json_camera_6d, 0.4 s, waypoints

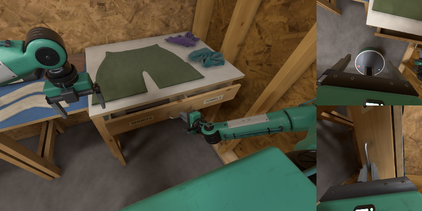R 132 51 768, -44 -31 84, -16 -90 -41, 12. L -245 12 468, 0 66 75, 94 -26 23, 110. Base. Head -20 49. Camera 652, 0 -66 -75
{"right": {"position": [0.132, 0.051, 0.768], "rotation": [-0.884, 0.313, -0.347, -0.156, -0.897, -0.413], "gripper": 0.012}, "left": {"position": [-0.245, 0.012, 0.468], "rotation": [-0.345, -0.704, 0.620, 0.939, -0.258, 0.229], "gripper": 0.110}, "base": [0.000, 0.000, 0.000], "head": [-0.352, 0.849]}

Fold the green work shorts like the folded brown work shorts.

{"right": {"position": [0.116, 0.021, 0.801], "rotation": [-0.883, 0.314, -0.347, -0.153, -0.894, -0.420], "gripper": 0.000}, "left": {"position": [-0.245, 0.012, 0.469], "rotation": [-0.345, -0.704, 0.621, 0.939, -0.258, 0.229], "gripper": 0.110}, "base": [0.000, 0.000, -0.001], "head": [-0.351, 0.849]}
